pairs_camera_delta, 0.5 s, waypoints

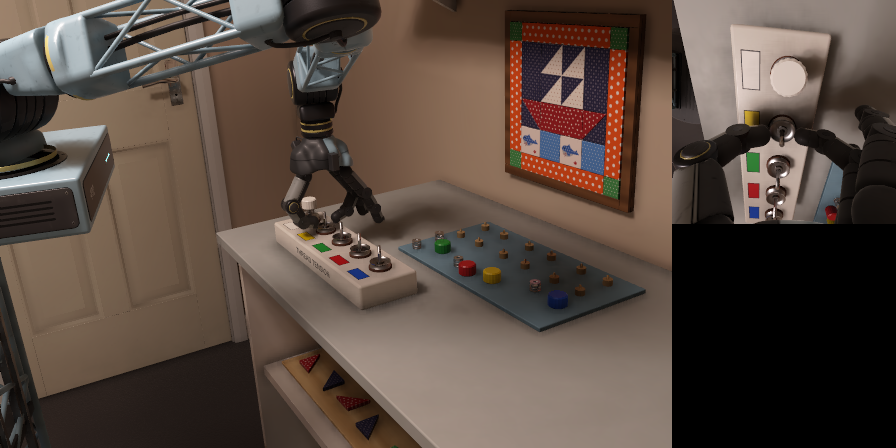R -19 -2 1393, 8 93 35, 88 -24 42, 28, tips 0 -29 158, 30 100 174, 0 23 160, -30 101 174. Base. Camera 541, -8 -93 -35

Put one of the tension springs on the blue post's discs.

position x=-2 y=-56 z=-22 grip=+17 thumb thumb_x=+0 thumb_y=-7 thumb_z=+0 index index_x=+0 index_y=+23 index_z=-16 middle middle_x=+0 middle_y=+10 middle_z=+0 ring ring_x=+0 ring_y=+22 ring_z=-15 | base forward=+0 left=+0 turn_left=+0.0
